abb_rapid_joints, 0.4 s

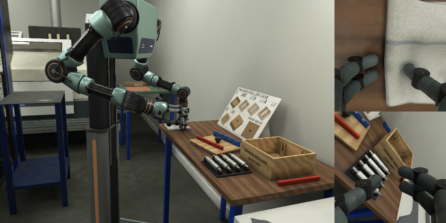R joints -53 3 128 72 -24 -46, 328 -150 224, 84 41 -36, 51 -34 79, 22, tips 0 -20 145, 12 19 146, -12 19 146. L joints -28 26 103 20 -76 -58, 249 374 18, -4 6 -100, -44 90 7, 33, tips 0 26 145, 12 -24 146, -12 -24 146. Torso joints 936. Base. Camera 476 -1208 525, -19 95 -24, 98 21 3
T_ROB_R: MoveAbsJ [-52.6,3.0,128.2,72.1,-24.0,-46.0], vmax, fine, tool0;
T_ROB_R: g_MoveTo 22.2;
T_ROB_R: Set_thumb [0.0,-20.3,145.2];
T_ROB_R: Set_index [11.5,18.6,146.1];
T_ROB_R: Set_middle [-11.5,19.3,146.3];
T_ROB_L: MoveAbsJ [-27.7,25.9,102.6,20.5,-76.1,-57.5], vmax, fine, tool0;
T_ROB_L: g_MoveTo 33.2;
T_ROB_L: Set_thumb [0.0,26.3,145.5];
T_ROB_L: Set_index [11.5,-24.0,145.9];
T_ROB_L: Set_middle [-11.5,-24.0,145.9];
Set_torso [935.7];
Set_base [0.0,0.0,0.0];

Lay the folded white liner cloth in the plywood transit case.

T_ROB_R: MoveAbsJ [-52.5,2.9,128.2,71.9,-24.1,-45.8], vmax, fine, tool0;
T_ROB_R: g_MoveTo 22.0;
T_ROB_R: Set_thumb [0.0,-20.5,144.9];
T_ROB_R: Set_index [11.5,18.5,146.2];
T_ROB_R: Set_middle [-11.5,19.4,146.3];
T_ROB_L: MoveAbsJ [-27.4,25.6,102.0,20.1,-76.0,-57.6], vmax, fine, tool0;
T_ROB_L: g_MoveTo 29.5;
T_ROB_L: Set_thumb [0.0,22.4,145.5];
T_ROB_L: Set_index [11.5,-22.1,146.9];
T_ROB_L: Set_middle [-11.5,-22.1,146.8];
Set_base [0.0,-0.1,0.0];
